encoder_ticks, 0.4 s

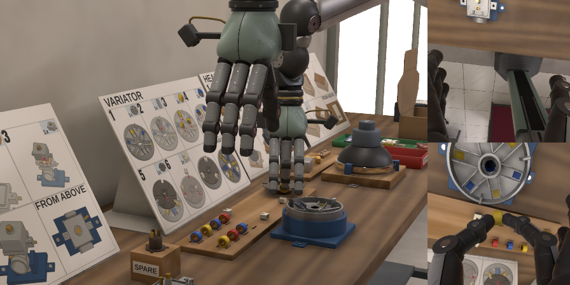R joints 116 35 -121 107 -67 18 50, 516 -183 970, -1 5 -100, -34 94 6, 7, tips 0 -14 145, 23 85 142, 0 11 147, -23 85 142. L joints -22 137 46 125 -72 41 -111, 414 254 1152, 0 0 -100, 0 -100 0, 126, tips 0 76 145, 23 -74 147, 0 -74 147, -23 -74 147. Torso joints 733. Base. Camera 110 1018 1309, 41 -89 -21, -91 -42 0
3368,2451,674,3263,1286,2248,2611,7,0,-14,145,23,85,142,0,11,147,-23,85,142,1794,3603,2570,3467,1225,2519,789,126,0,76,145,23,-74,147,0,-74,147,-23,-74,147,733,0,0,2048

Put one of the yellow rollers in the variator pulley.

3366,2496,660,3333,1297,2214,2551,0,0,-8,143,23,82,143,0,1,143,-23,82,143,1793,3604,2570,3467,1225,2518,789,126,0,76,145,23,-74,147,0,-74,147,-23,-74,147,733,0,0,2048
